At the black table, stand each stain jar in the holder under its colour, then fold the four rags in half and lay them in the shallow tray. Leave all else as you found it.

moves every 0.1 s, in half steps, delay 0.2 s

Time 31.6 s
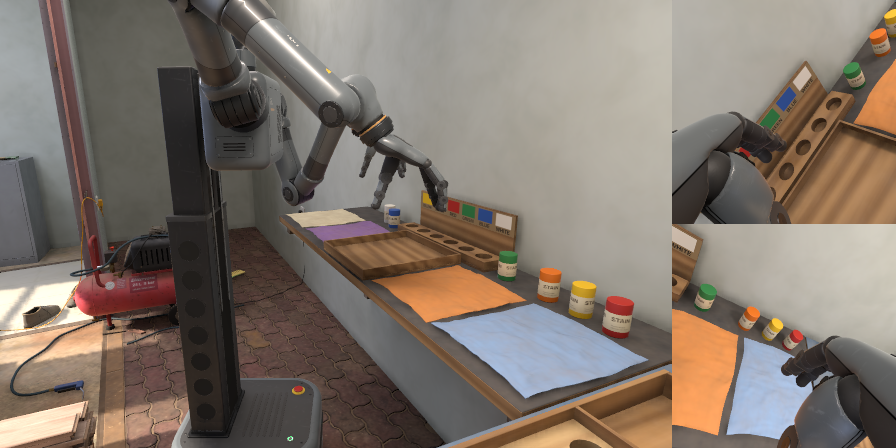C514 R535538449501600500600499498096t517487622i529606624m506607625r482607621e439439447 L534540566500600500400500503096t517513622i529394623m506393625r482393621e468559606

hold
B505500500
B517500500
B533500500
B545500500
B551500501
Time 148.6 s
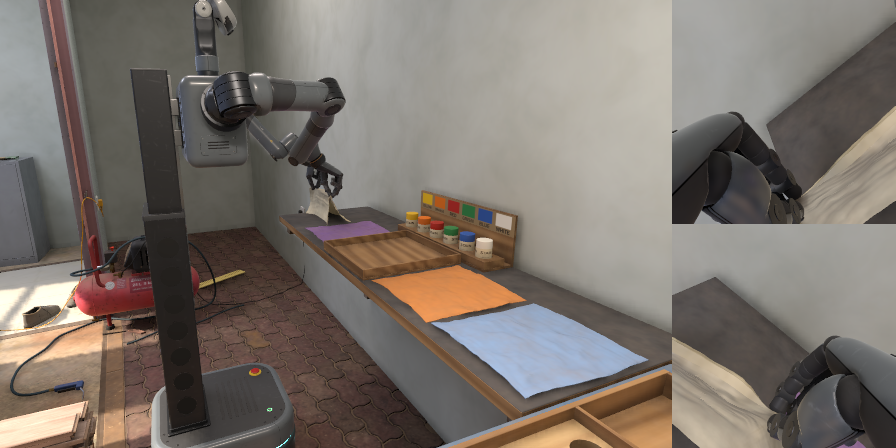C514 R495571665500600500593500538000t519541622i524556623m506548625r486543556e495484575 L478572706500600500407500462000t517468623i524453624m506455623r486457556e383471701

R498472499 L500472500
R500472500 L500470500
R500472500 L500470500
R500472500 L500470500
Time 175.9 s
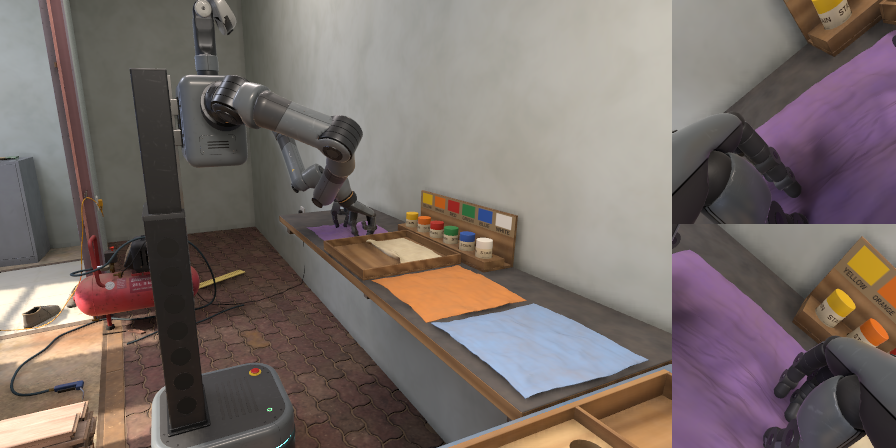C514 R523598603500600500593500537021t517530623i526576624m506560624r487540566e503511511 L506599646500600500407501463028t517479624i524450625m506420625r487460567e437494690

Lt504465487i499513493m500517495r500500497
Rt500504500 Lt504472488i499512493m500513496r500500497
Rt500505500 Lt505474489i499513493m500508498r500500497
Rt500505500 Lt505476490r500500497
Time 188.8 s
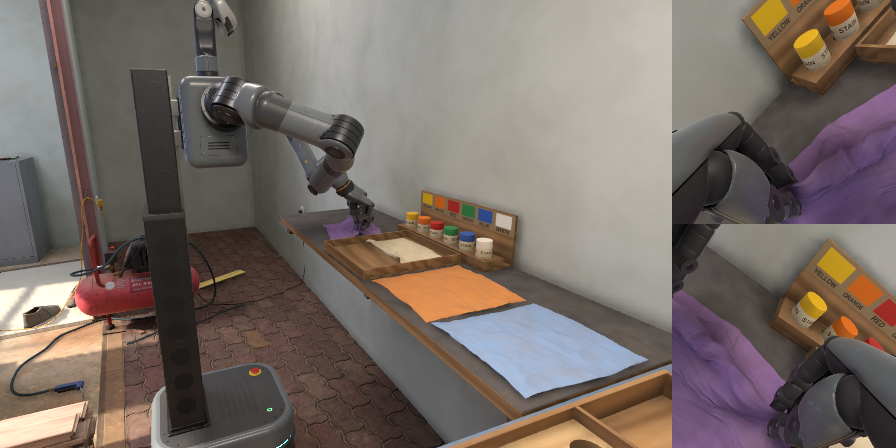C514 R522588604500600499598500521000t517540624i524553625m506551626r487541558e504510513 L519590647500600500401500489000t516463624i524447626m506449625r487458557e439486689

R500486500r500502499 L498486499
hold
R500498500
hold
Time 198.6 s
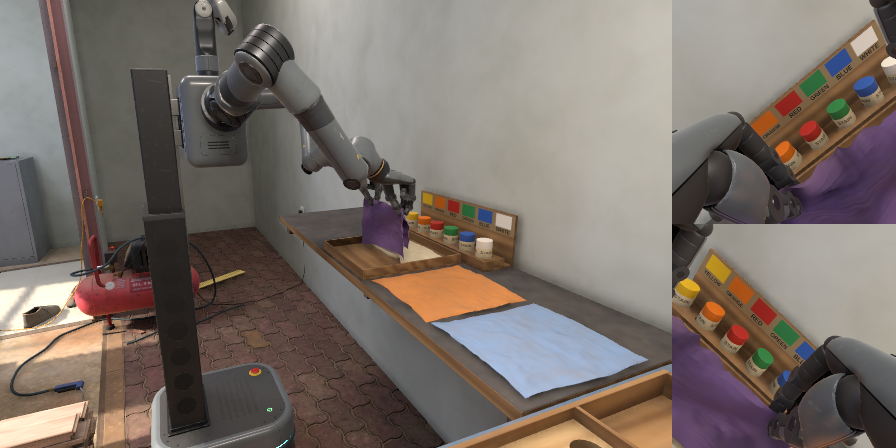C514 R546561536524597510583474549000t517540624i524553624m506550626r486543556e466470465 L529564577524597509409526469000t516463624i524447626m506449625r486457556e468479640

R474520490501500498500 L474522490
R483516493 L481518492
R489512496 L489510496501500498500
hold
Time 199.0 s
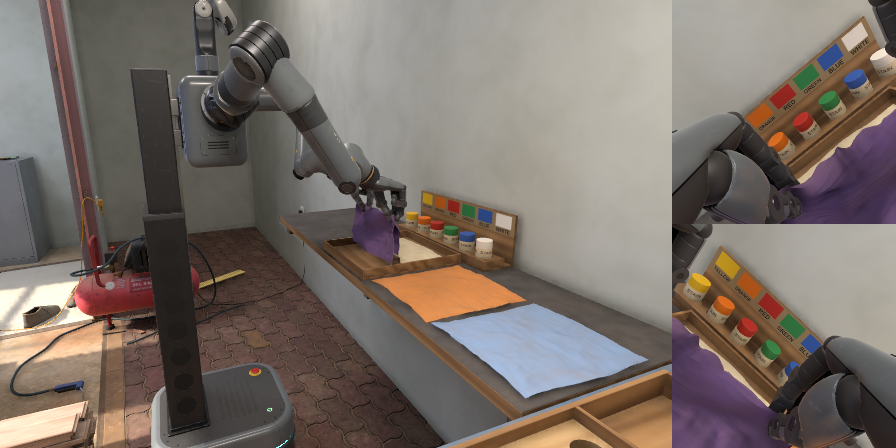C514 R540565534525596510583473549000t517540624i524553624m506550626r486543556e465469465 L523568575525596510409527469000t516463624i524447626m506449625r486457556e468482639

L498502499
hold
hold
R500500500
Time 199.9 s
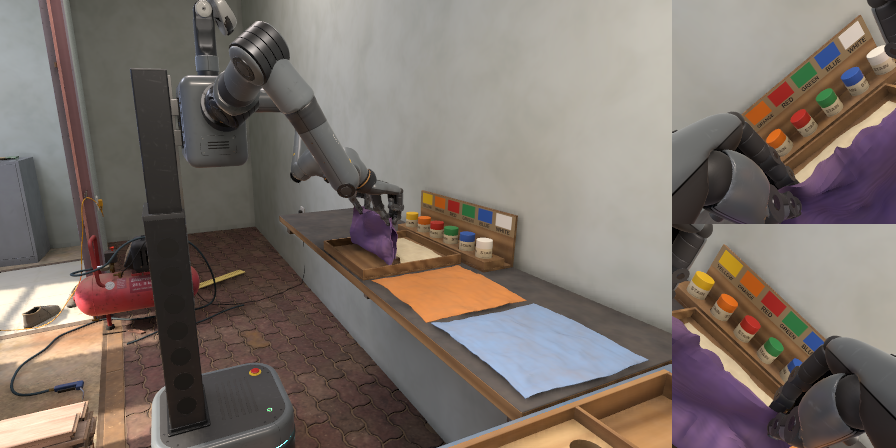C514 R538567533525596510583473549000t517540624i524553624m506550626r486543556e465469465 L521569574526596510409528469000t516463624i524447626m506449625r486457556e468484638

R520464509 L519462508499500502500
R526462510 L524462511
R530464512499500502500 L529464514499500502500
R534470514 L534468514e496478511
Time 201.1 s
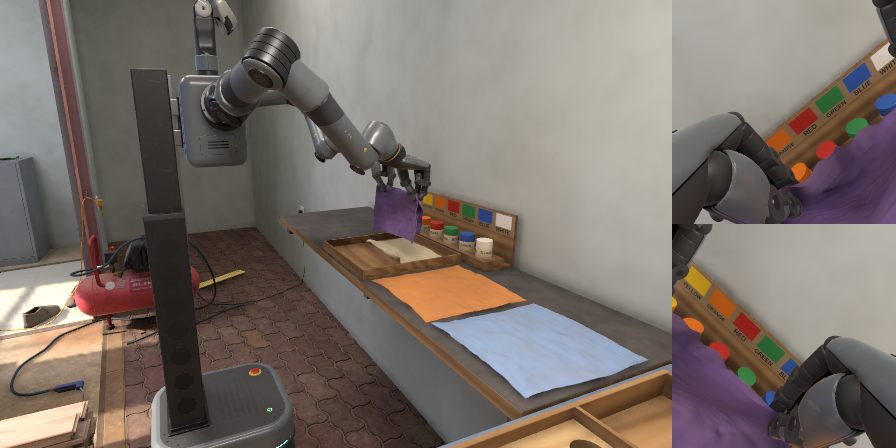C514 R559551541524597510584475549000t517540624i524553624m506550626r486543556e470471466 L541554583523597509408525469000t516463624i524447626m506449625r486457556e467475643

R542500519e532516517 L541504518
R536510513 L537508516
R532512513 L530514512
R511528504 L512526507e503514490
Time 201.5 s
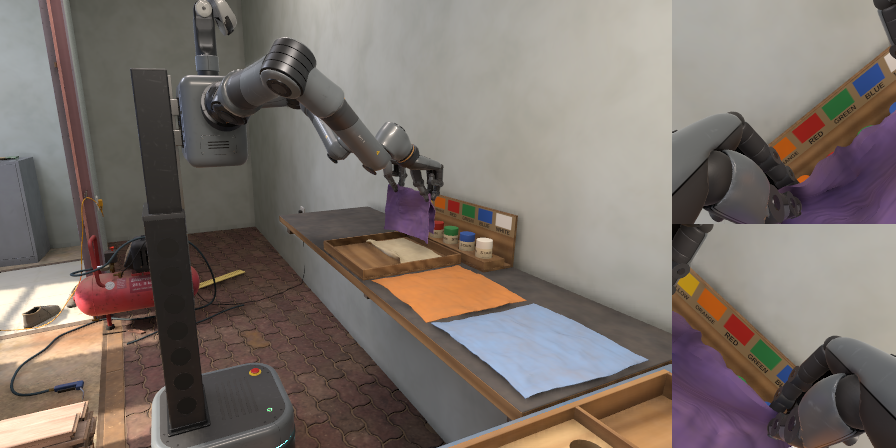C514 R568552545524597510584474549000t517540624i524553624m506550626r486543556e477475470 L551554586523597509408525469000t516463624i524447626m506449625r486457556e467477643

R492538498 L494538499e503516490
R479538493 L481540492
R472536489 L474536490
R468530487 L466530486
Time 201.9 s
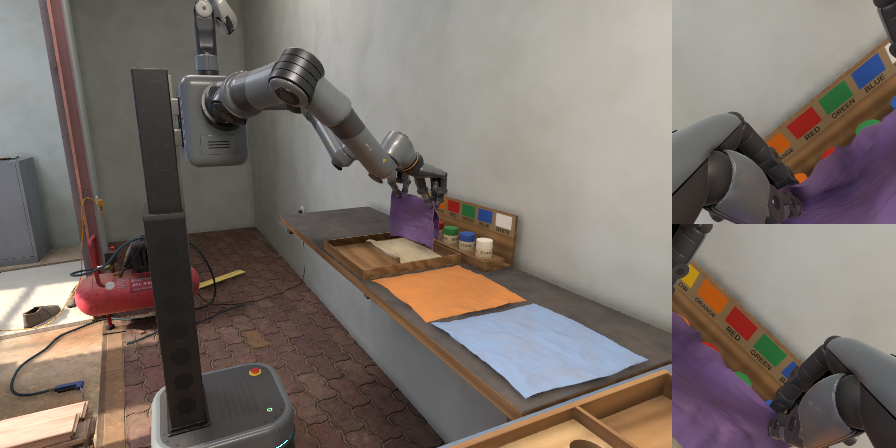C514 R570559546524597510584475548000t517540624i524553624m506550626r486543556e481479472 L552561587523597509408525469000t516463624i524447626m506449625r486457556e468481641

R465524485 L463526484
R460520485 L460522485e500504496
R459516484 L459516484
R457512483501500498500 L457512483501500498500
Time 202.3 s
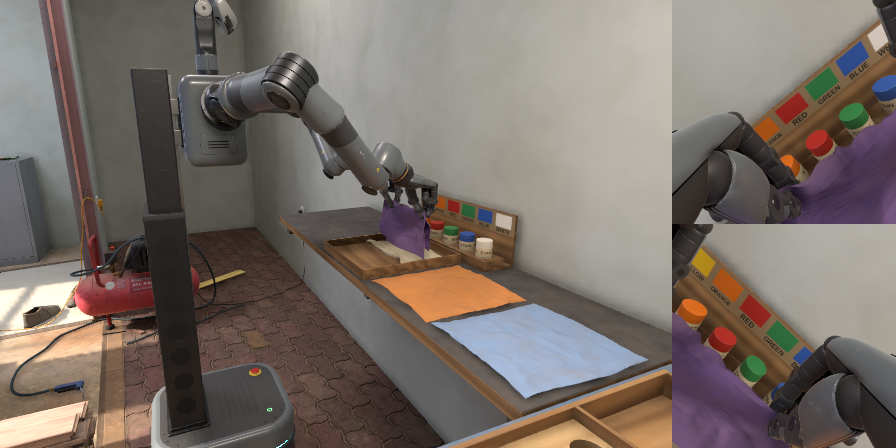C514 R563565543524597510584474548000t517540624i524553624m506550626r486543556e478482469 L545568584524597509409525469000t516463624i524447626m506449625r486457556e468485641

R457510483 L457510483
R457508483501500498500 L457510483
R457506483 L457508483501498498500e500500491
R457506483 L457506483e502496488
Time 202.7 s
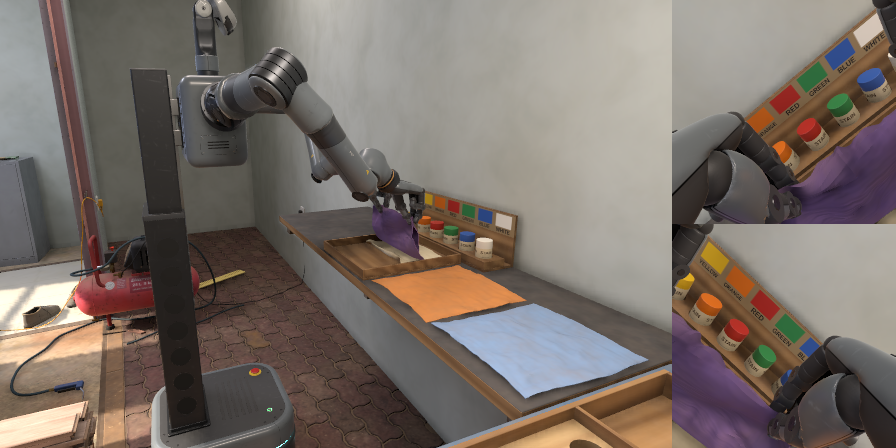C514 R553568539525596510583473548000t517540624i524553624m506550626r486543556e473480466 L536570580525596510409527469000t516463624i524447626m506449625r486457556e468485640

R458504481 L458504481
R455504482 L456504480
R459502484 L458502481
R470500488 L468502487
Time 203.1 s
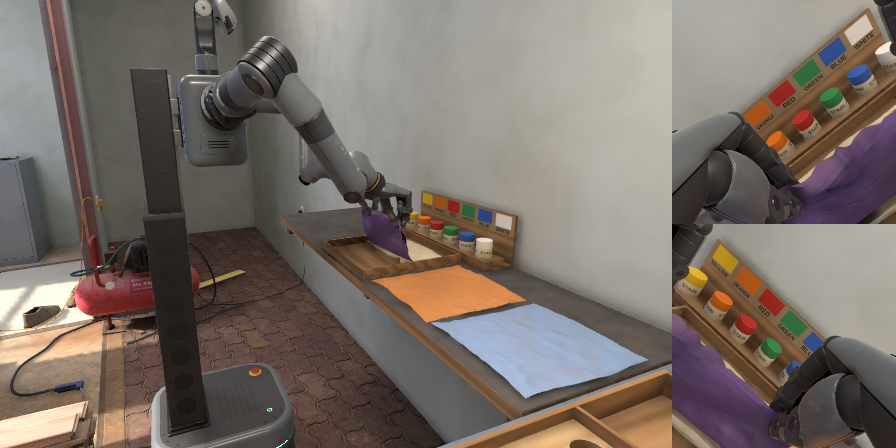C514 R544569535526596510583472548000t517540624i524553624m506550626r486543556e468475464 L526571577526596510409528468000t516463624i524447626m506449625r486457556e468485639

R481500492 L481500494
R490500497 L492500498
hold
R500500500 L500500500
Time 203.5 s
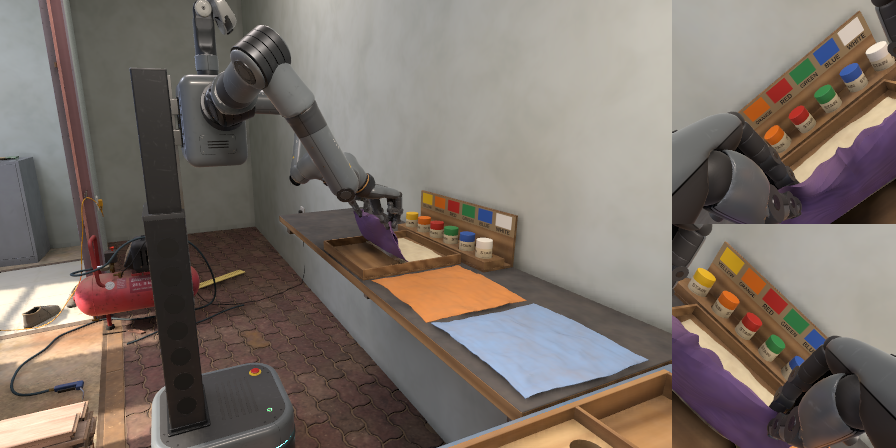C514 R538569533526596510583472548000t517540624i524553624m506550626r486543556e466471464 L520572574526596510409528468000t516463624i524447626m506449625r486457556e468486638

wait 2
R496500498 L496500500
R492500498 L492500498
R487500495 L487500495e501496494
R481500492 L480500491e502496492
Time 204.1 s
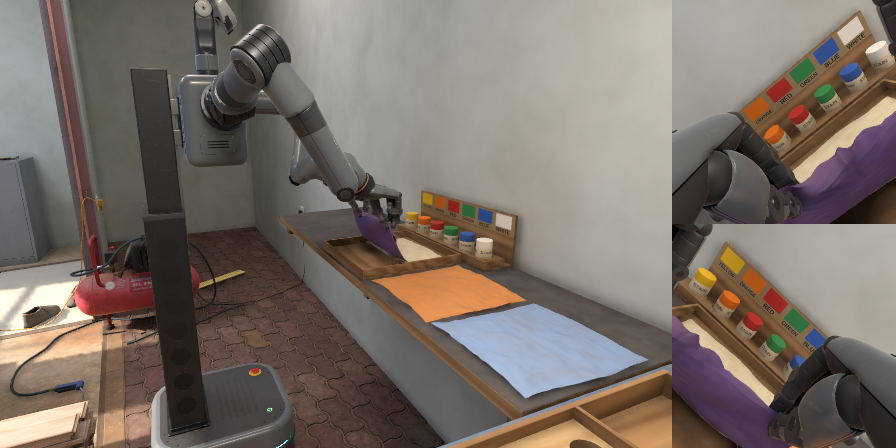C514 R537569533526596510583473548000t517540624i524553624m506550626r486543556e465470464 L520572574526596510409528468000t516463624i524447626m506449625r486457556e468486638

R476500489 L476502489500502500500e502500492
R475500491 L475500491
R481500492 L479500493
R486504497 L487502495
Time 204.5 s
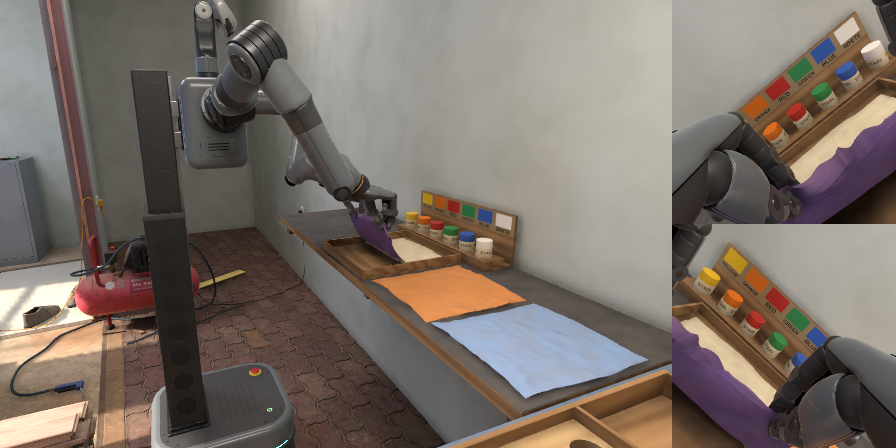C514 R533570531526596510583473548000t517540624i524553624m506550626r486543556e463468465 L516572572526596510409528469000t516463624i524447626m506449625r486457556e468486637

R492502498 L493500496
R498500499
hold
L500500500
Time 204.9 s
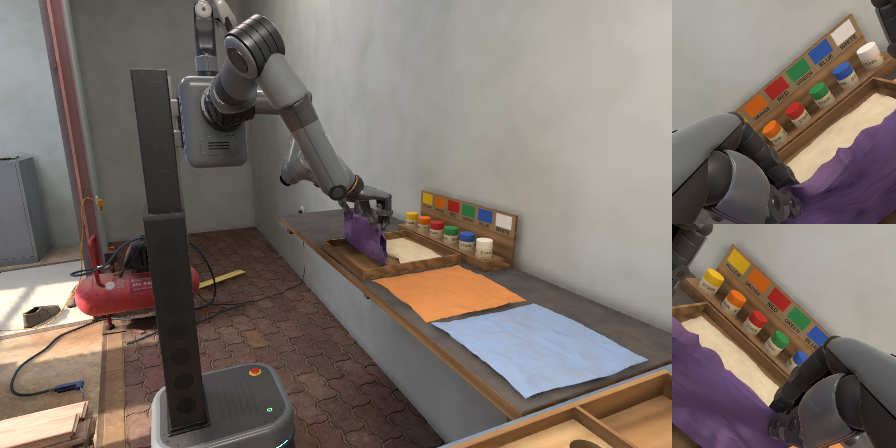C514 R530570530526596510583473548000t517540624i524553624m506550626r486543556e463466465 L513572571526596510409528469000t516463624i524447626m506449625r486457556e469486636

hold
R500496500 L502498501
R504486502 L504488502
R509476505 L509474505501500503500
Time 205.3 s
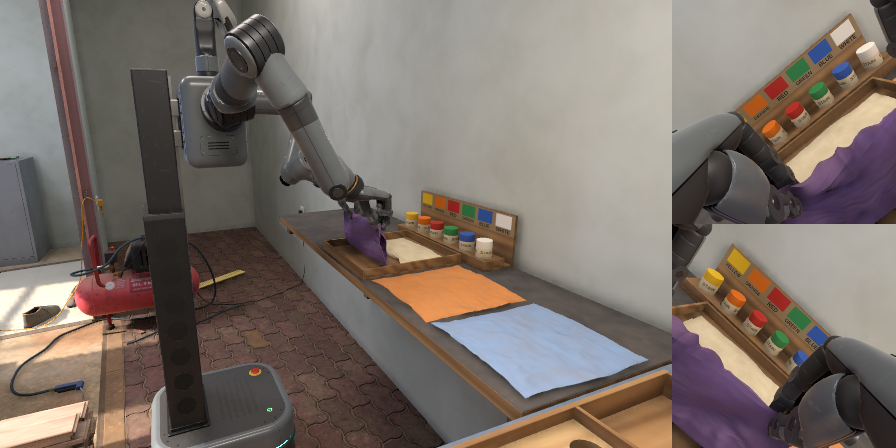C514 R530570530526596510583473548000t517540624i524553624m506550626r486543556e463466465 L513572571526596510409528469000t516463624i524447626m506449625r486457556e469486636

R514464508 L515462506
R520456509499500502500 L522456510e498472512
R526456512 L526458512499500502500e497468514
R530460512499498502500 L531462515
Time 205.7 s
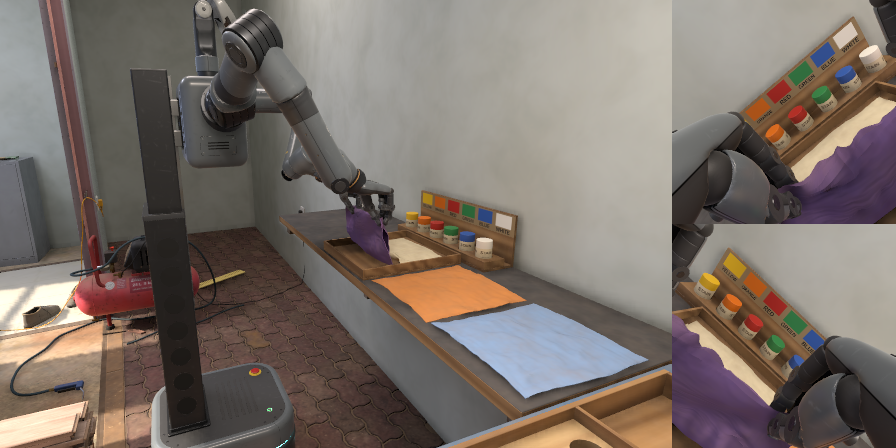C514 R532565531526596510583473548000t517540624i524553624m506550626r486543556e461463466 L515567572524596510409526469000t516463624i524447626m506449625r486457556e468484638

R535468515 L535466515
R541472516 L541470518
R543478517 L545476518
R545480518 L545480518
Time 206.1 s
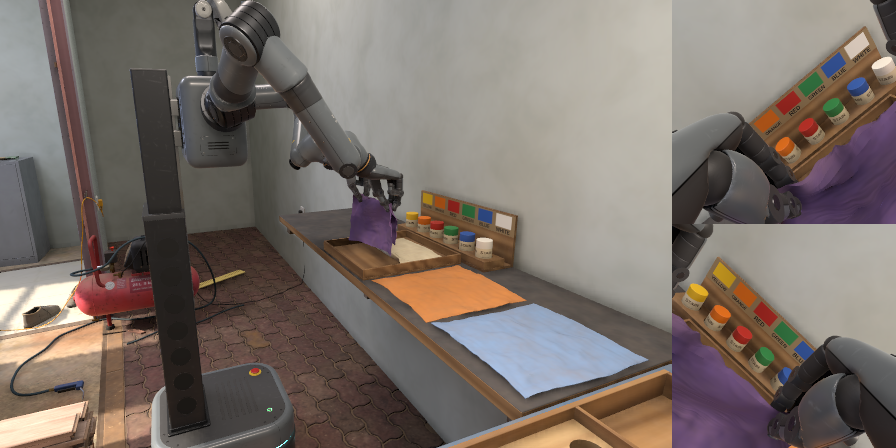C514 R539556533524597510583474549000t517540624i524553624m506550626r486543556e461460467 L522559575523597510408525469000t516463624i524447626m506449625r486457556e468478642

R546484520 L545484518e498490508
R548490521 L546488520e499490502
R548496520 L548494521
R548500520 L547500519
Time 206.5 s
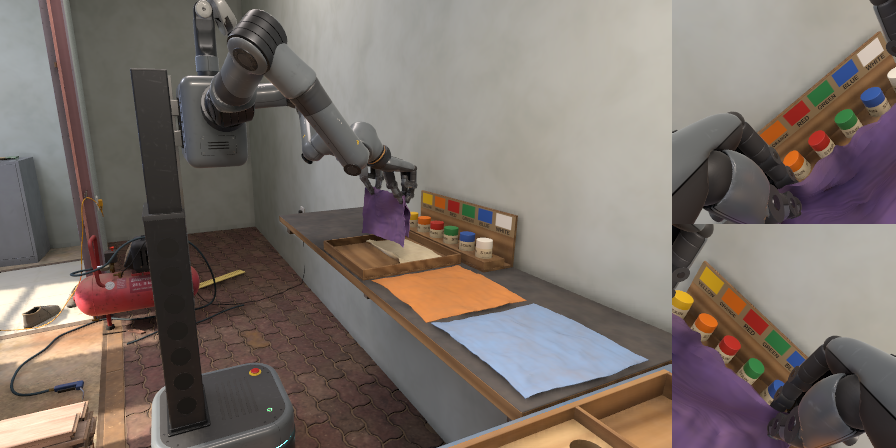C514 R549552537524597510583474549000t517540624i524553624m506550626r486543556e464465466 L531554578523597510408525469000t516463624i524447626m506449625r486457556e467476644

R548500520 L547500519
R548502521 L548500521
R548502521 L548502521e501504494
R546504520 L544504520
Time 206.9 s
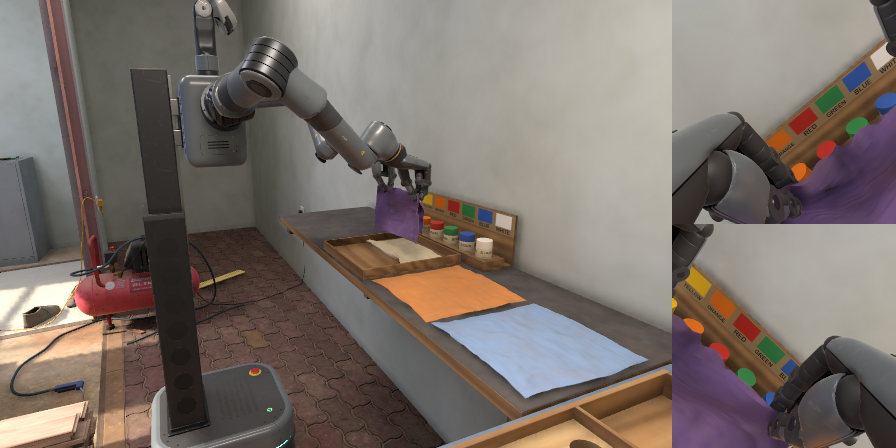C514 R559551541524597510583474549000t517540624i524553624m506550626r486543556e470477465 L542554583523597510408525469000t516463624i524447626m506449625r486457556e467477644

R541508518 L540508515
R529518514 L530520512
R509532505e515524506 L509534505
R489542496 L489542496
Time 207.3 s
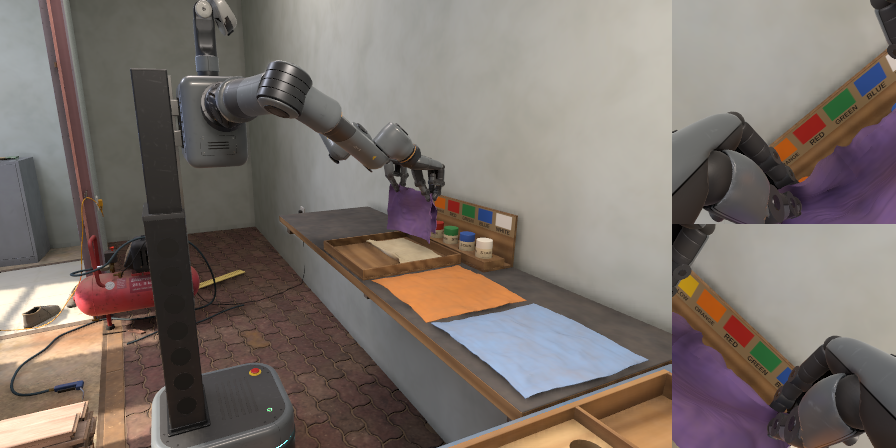C514 R569553546524597510583474549000t517540624i524553624m506550626r486543556e476486468 L552555587523597510408525469000t516463624i524447626m506449625r486457556e468479642

R474540488 L474542490
R465536485 L465536485
R460528485 L459530482e499510497
R457524483 L457524483e503504495
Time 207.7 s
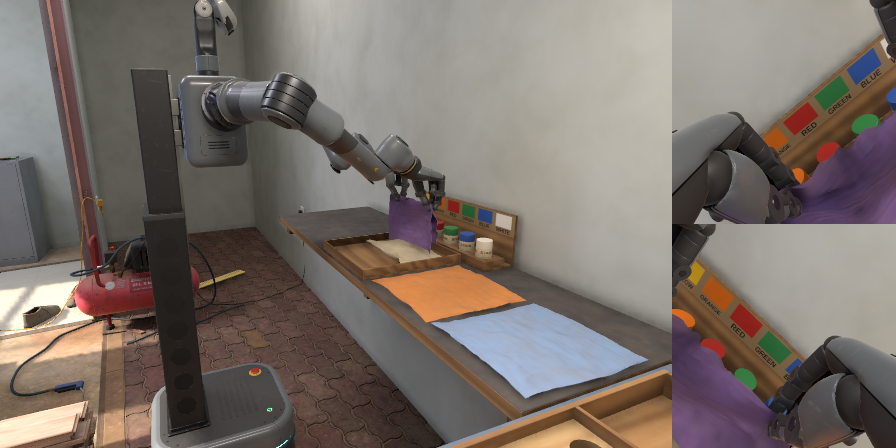C514 R568561545524597510583474549000t517540624i524553624m506550626r486543556e477491468 L551563587523597510408525469000t516463624i524447626m506449625r486457556e468485641

R455518482 L457518483e502504496
R453516481501500498500 L453516481501500498500e499502497
R453512481 L452512480
R452510480501500498500 L452508480501500498500
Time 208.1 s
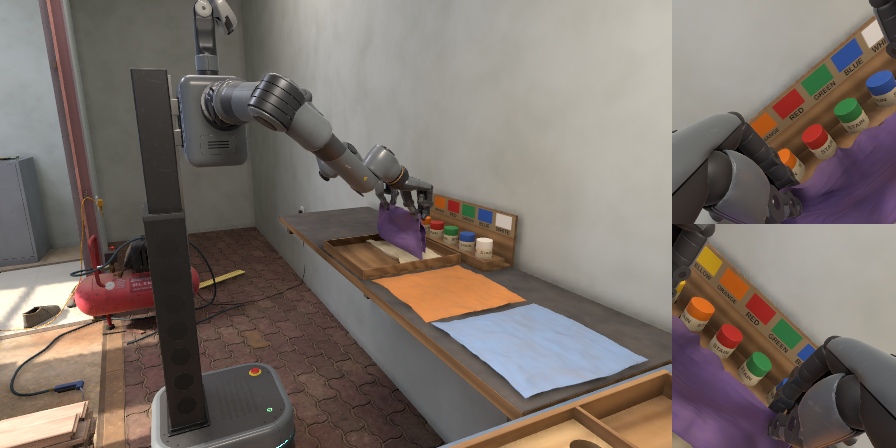C514 R559566542524597510583474549000t517540624i524553624m506550626r486543556e471491465 L542569583524597510408526469000t516463624i524447626m506449625r486457556e468486641

R452506480 L453506481
R451506482 L453506481
R452504483 L452504480e501502494
R457502483 L455504482e501498494
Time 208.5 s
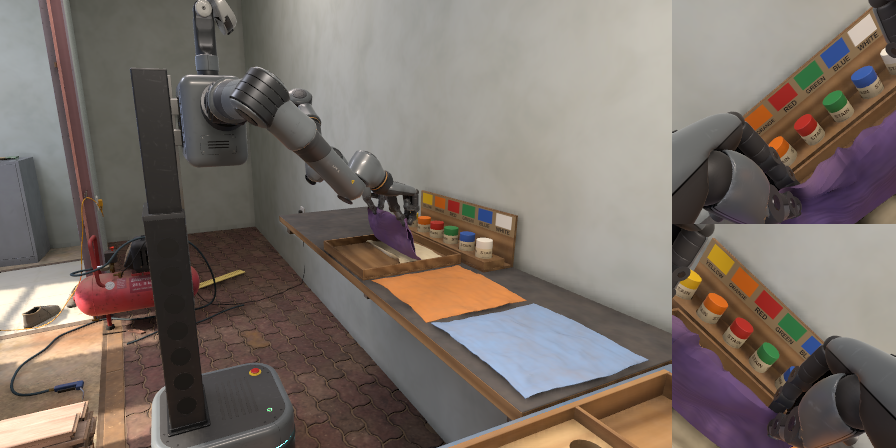C514 R549568537526596510583472548000t517540624i524553624m506550626r486543556e463488461 L531571578525596510409527469000t516463624i524447626m506449625r486457556e468487641

R466502486 L468502487e501500494
R480502491 L481500492e501498494
hold
R498502499 L497502501
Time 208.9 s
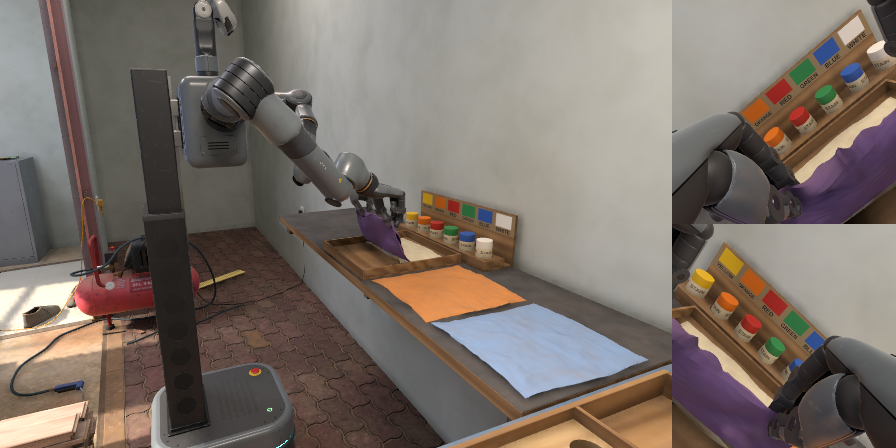C514 R539569534526596510583472548000t517540624i524553624m506550626r486543556e457485458 L522572575525596510409527469000t516463624i524447626m506449625r486457556e468488639

hold
hold
R505496503 L506496501
R513494505 L513492505
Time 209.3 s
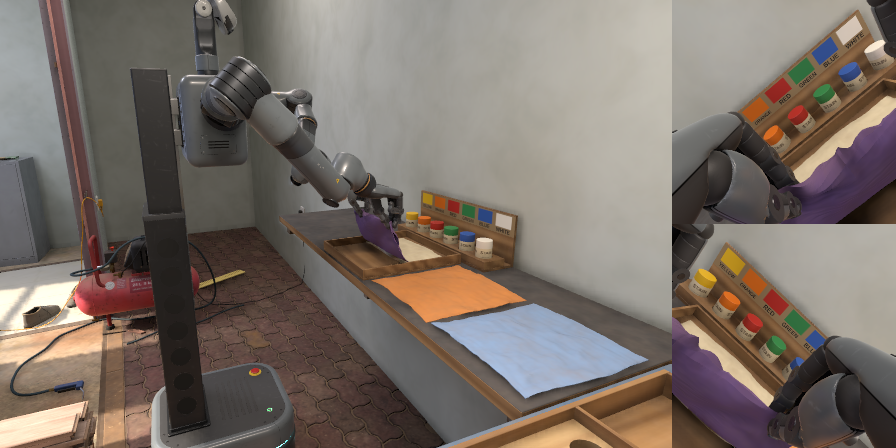C514 R539569533526596510583472548000t517540624i524553624m506550626r486543556e456485458 L521572575525596510409527469000t516463624i524447626m506449625r486457556e468487639

R521494507 L520490509
R526492510 L526490512498498499500
R527492513 L528492511
R527494513 L528494511
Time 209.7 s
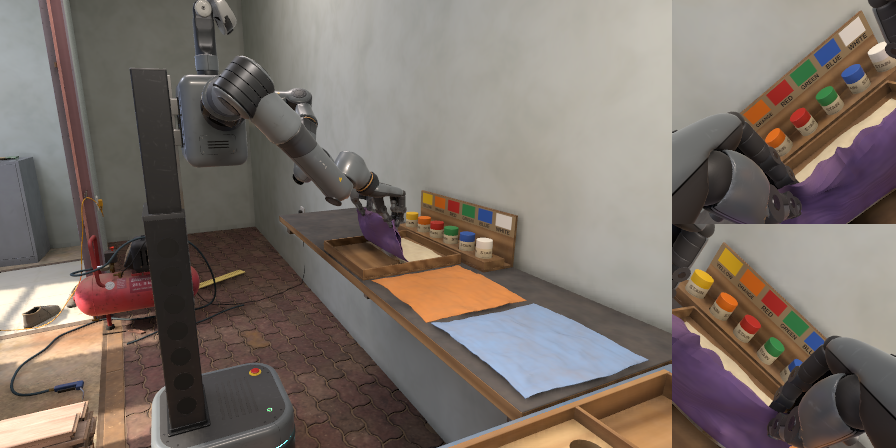C514 R542568535526596510583473548000t517540624i524553624m506550626r486543556e459484459 L524570576525596510409527469000t516463624i524447626m506449625r486457556e468487640

R527496513 L527496513
R528496511 L529496514
R530496512 L529496514e499494502
R527498513 L527498513e501494498
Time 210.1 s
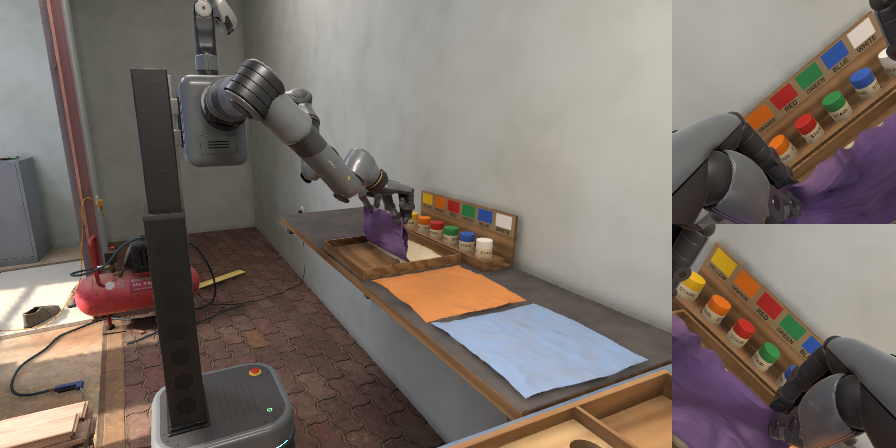C514 R547567537526596510583473549000t517540624i524553624m506550626r486543556e463486461 L530569578525596510409527468000t516463624i524447626m506449625r486457556e468487641

R521502512 L522502510501502498500
R513506505 L515504506
R498512499501500498500 L500512500501500498500
R485520494502500496500 L486520492502500496500
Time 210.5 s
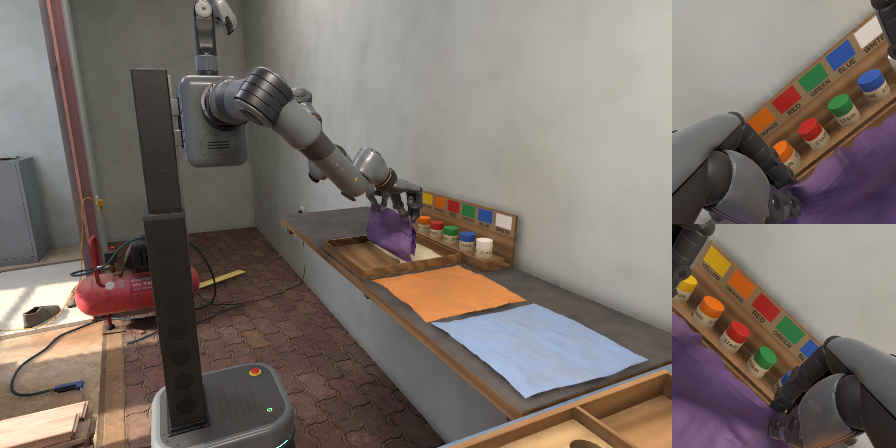C514 R553567539525596510583473549000t517540624i524553624m506550626r486543556e466489462 L536569580526596510409527469000t516463624i524447626m506449625r486457556e468486641

R480522491 L480524491
R479522493502500496500 L479524493502500496500
R479524493e482522495 L479524493
R479524493501500498500e481520494 L480522491501498498500
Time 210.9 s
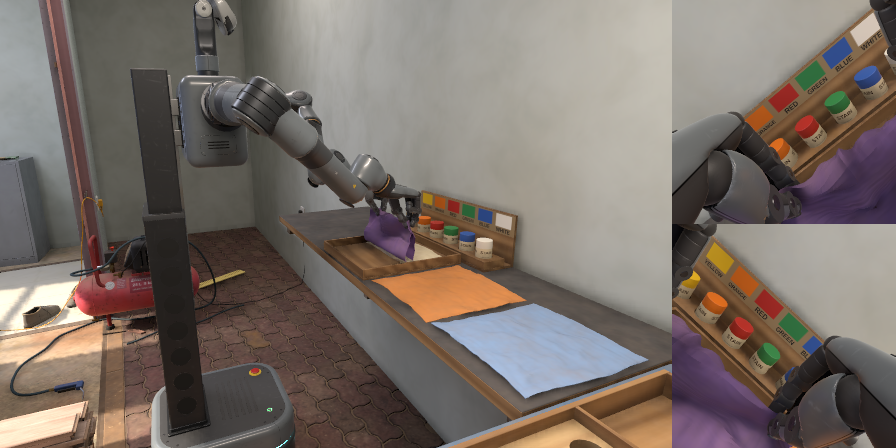C514 R551571538527596511583471548000t517540624i524553624m506550626r486543556e464494461 L534573580527596511410529469000t516463624i524447626m506449625r486457556e468489640

R479522493502498496500e478526495 L480522491499498497500
R479522493e476524494 L478524490501500498500
R480520491501500498500e473526495 L477522492502500496500
R479522493501500498500e469530494 L477522492
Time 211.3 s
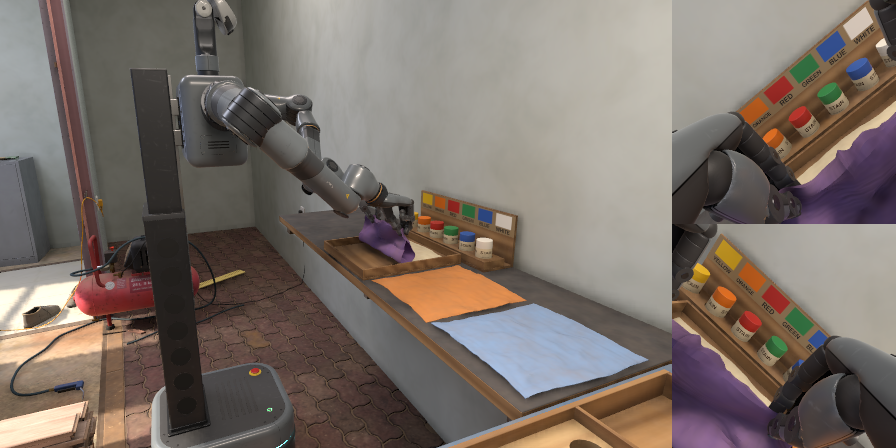C514 R547576537529595512582469548000t517540624i524553624m506550626r486543556e459499460 L530578578529595512410531469000t516463624i524447626m506449625r486457556e468493638

R477522492500500496500e468530496 L477522492501500498500
R477522492e467532498 L479522493501500498500
R477522492501500498500e465528497 L478522490502500496500
R479520493502500496500e466528500 L480522491
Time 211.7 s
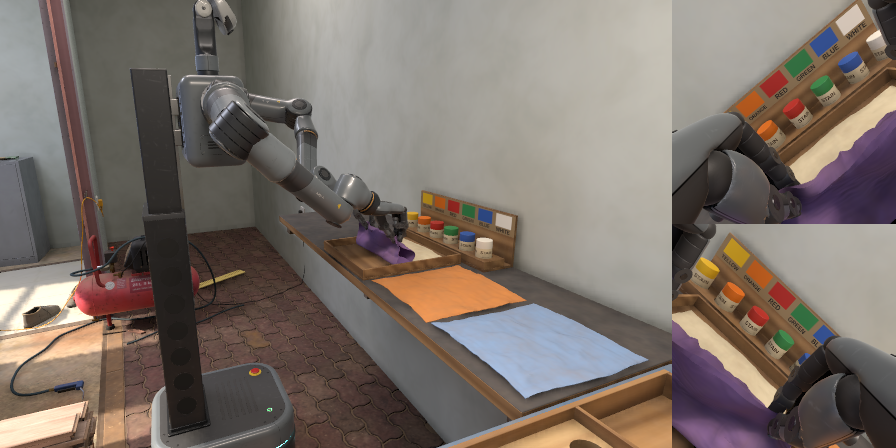C514 R542581535531594512581467548000t517540624i524553624m506550626r486543556e453505459 L525583576531594513411534469000t516463624i524447626m506449625r486457556e468496635

R485514494e474524502 L485516494501500498500
R490510497 L490508497e497514501
R496504500 L496504500e497512505
hold
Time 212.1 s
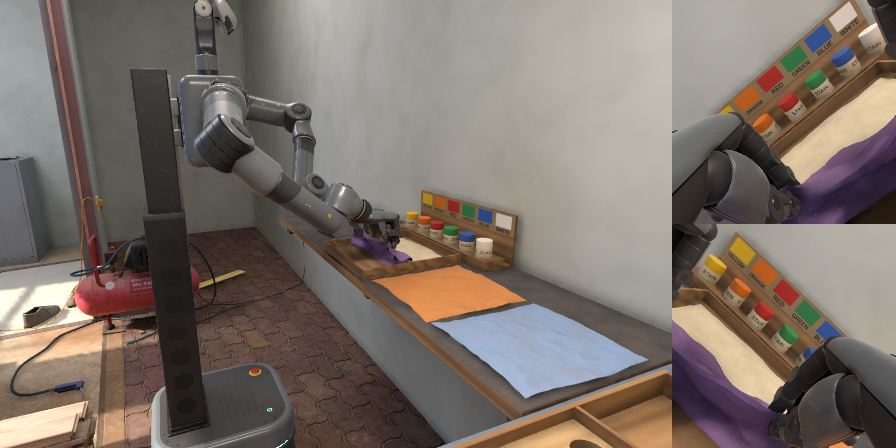C514 R538585533533593513580465548000t517540624i524553624m506550626r486543556e445511458 L521587574533593514412536470000t516463624i524447626m506449625r486457556e467500633

L500500500
hold
R498500499 L498500499
R496502498 L494500499
R493506496501500498500 L490504497501500498500
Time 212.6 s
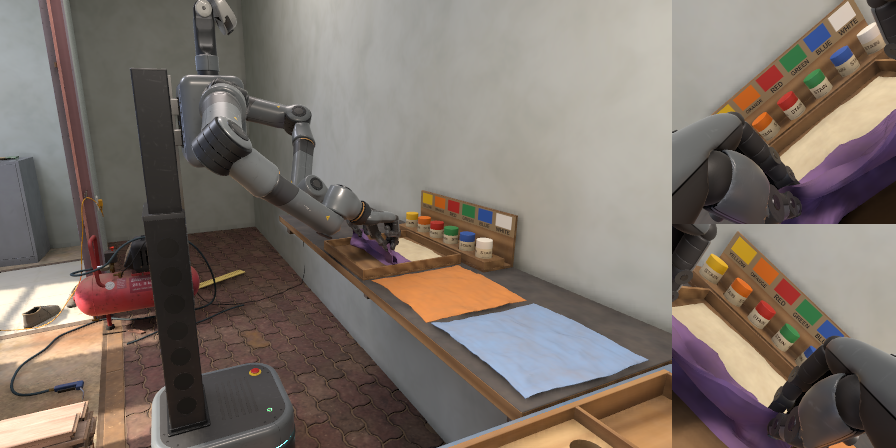C514 R537585533533593513580465548000t517540624i524553624m506550626r486543556e445511459 L520588574533593514412536470000t516463624i524447626m506449625r486457556e467501634

R488508493 L486506497
R484510491504500497500 L482508495500500496500e496520500
R481512492 L481510494e493528505
R483512493502500496500 L480512496502500496500e492528502
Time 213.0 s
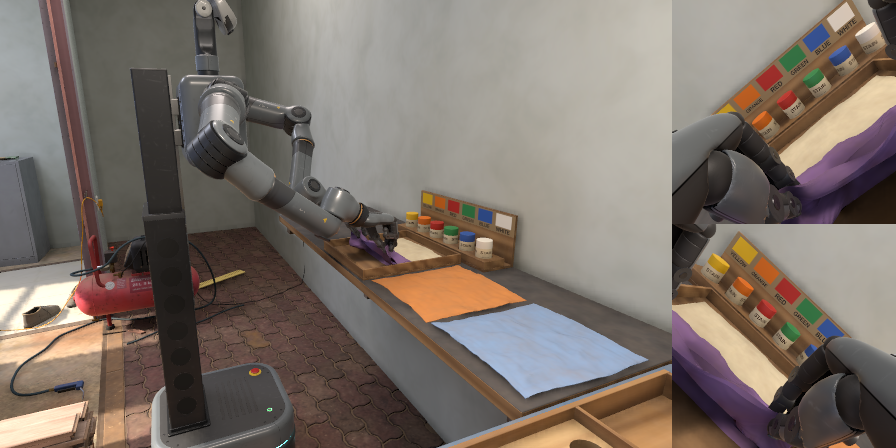C514 R536587532534593513580464548000t517540624i524553624m506550626r486543556e442513459 L518588574534593514412536470000t516463624i524447626m506449625r486457556e467502633

R483512493 L481512497e492526502
R481516492502500496500 L482514495501500498500e492526498
R483514493 L483514493501500498500e491528500
R483514493501500498500 L483514493502500496500e489528499
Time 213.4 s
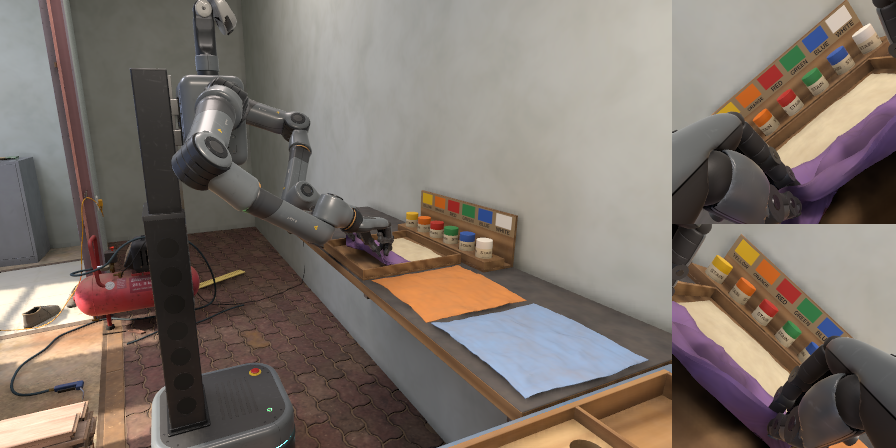C514 R532589530536592515579462547000t517540624i524553624m506550626r486543556e433519460 L514591572536592514413539470000t516463624i524447626m506449625r486457556e465508634

R489510496 L487510495e490524501
R492506498 L492508498e492518502
R498502499 Le495510504
hold
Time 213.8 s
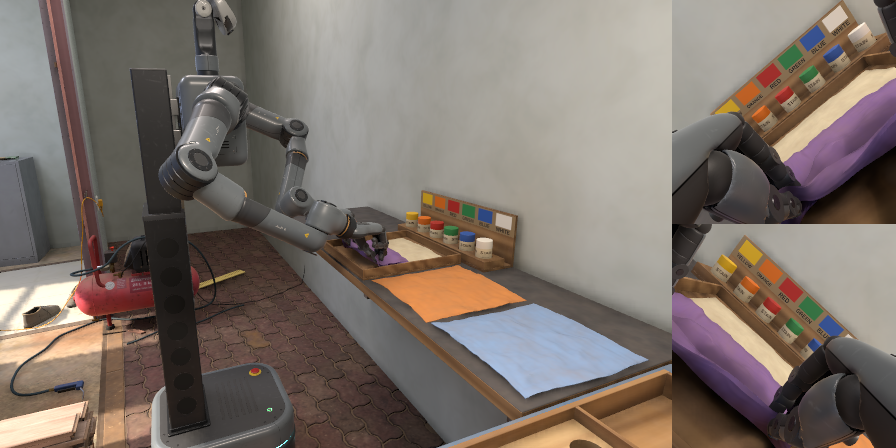C514 R529592529537591516579460547000t517540624i524553624m506550626r486543556e425525463 L511593571538591515414541471000t516463624i524447626m506449625r486457556e463514633

hold
hold
R498500499499500497500 L496500500t503477491
R494502499t502514494i500496498m500495496r500499502 L494502499t502485494i499508497m500503497r500501502e493514505
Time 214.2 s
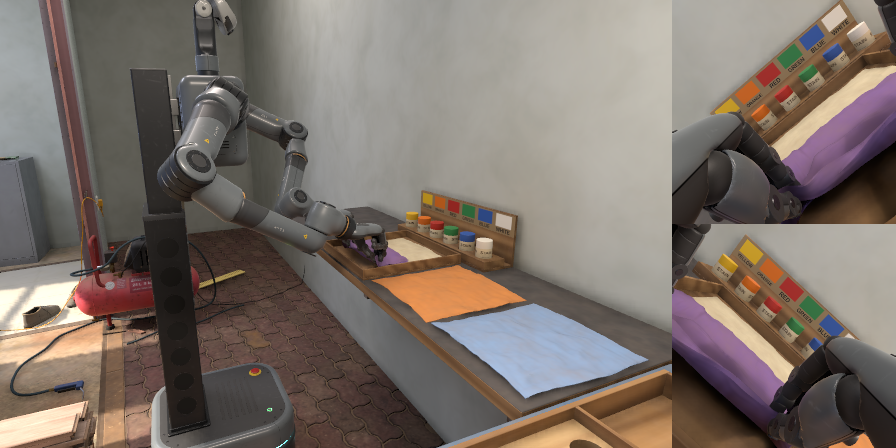C514 R529593528537592516579460547000t517540624i524553624m506550626r486543556e425525463 L511594571538591515414541471000t516463624i524447626m506449625r486457556e462515634

R492502498t501499498i501506500m500507498r500499505 L494502499t501499498i500495499m500492499r500501505e491520509
R492502498t500488499i501513500m500516500r500497508 L494502499t501510499i501488500m500485500r500503508e492518507
Rt500486500i501514500m500517500r500499506 Lt500512500i501485500m500484500r500501506
Rt500487501r500499505 Lt500512501i501487500r500501505
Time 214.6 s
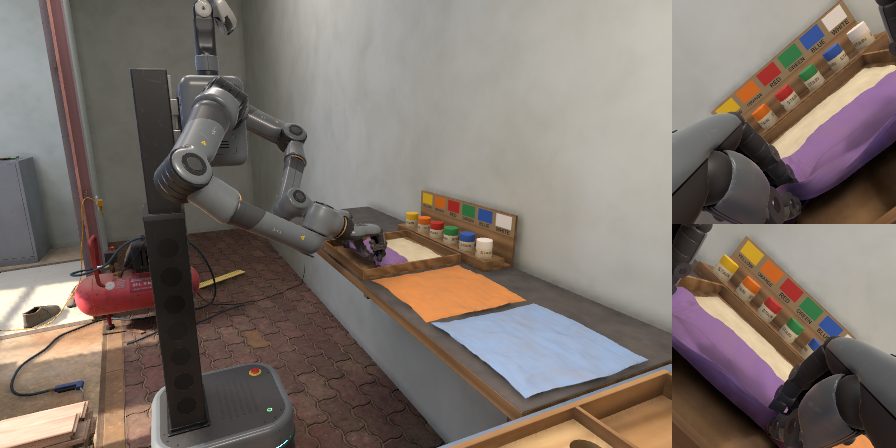C514 R527593528538591515578459547000t517540623i524556624m506553624r487542559e423526464 L509594571538591515414541470000t517462623i524446625m506446624r487458559e461517635

Rt500494501i500504501m500504500r500499504 Lt500505500i501494499m500496500r500500504
Rr500499503 Li500499499r500501503
Ri500499500 L500500500
Rt500501500
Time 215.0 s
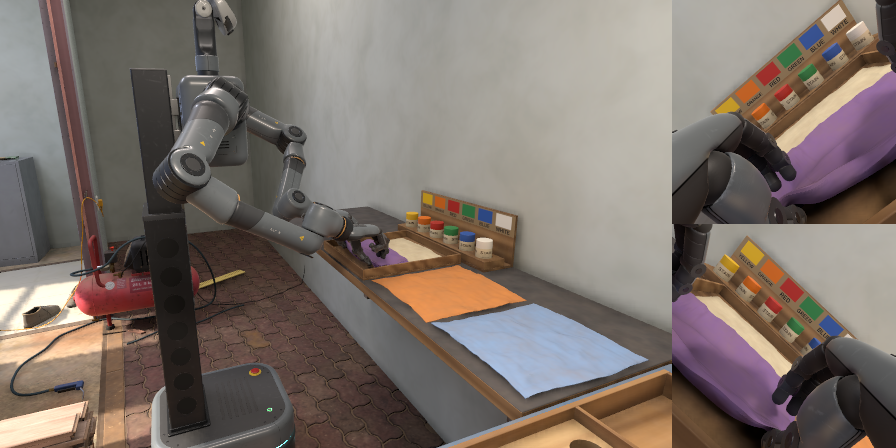C514 R527593528538591515578459547025t517526624i525568625m506568625r487540566e422527465 L509594570538591515414541471025t517474623i525432625m506432624r487459566e461518635

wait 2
R495490497499500502500t500498500i500503500m500502500 L495492497499500502500t500504500i500496500m500497500
R489480494498500504500t500492500i501508500m500508500 L489482496498500504500t500509500i501491500m500491500
R488468493496502507500t500487500i501513500m500513500 L489468496498500508500t500514500i501486500m500486500
R490458492496504511500t500483500i502516500m500516500 L490456497496502511500t500516500i501485500m500484500
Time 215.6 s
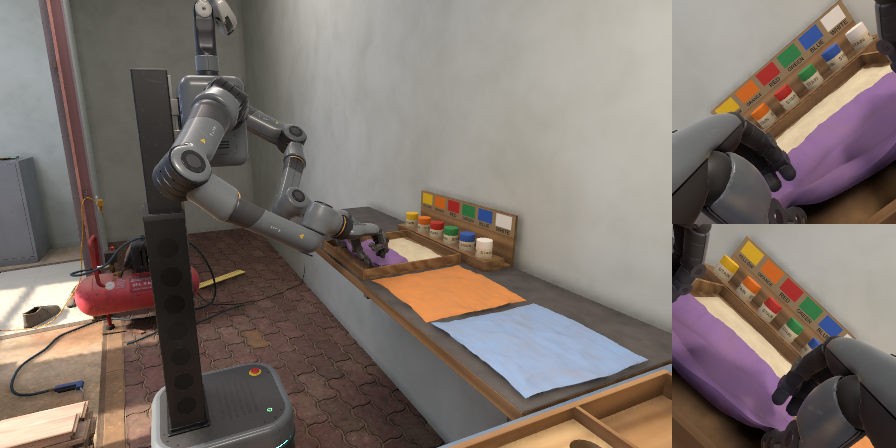C514 R526592527537592515579460547026t517526624i525568624m506568625r487540567e422525464 L508593570537592515413540470027t517475623i526431624m506431624r487460567e461518635

R496454495496504516500 L494452499495502513500m500489500
R499452497494504515500 L499452502495502513500e509470525
R500452496495504513500 L501450503495500513500
R500452496495504513500m500501500 L498450504495500513500
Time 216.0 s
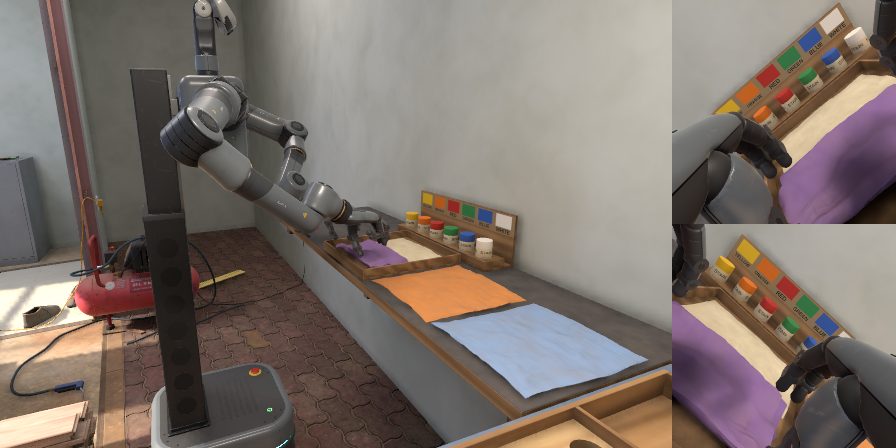C514 R525583526529595511583469546059t517509624i527585625m506584625r487540567e432507456 L506584569529595512410531470060t517491623i527415624m506415624r487460567e462515640

R502450496495506513500 L498450504495502513500
R503452499496504511500 L500452504496502511500
R502466501497502510500e511454506 L500464504495500509500
R500480500497502505500e497484501 L499478502497500505500
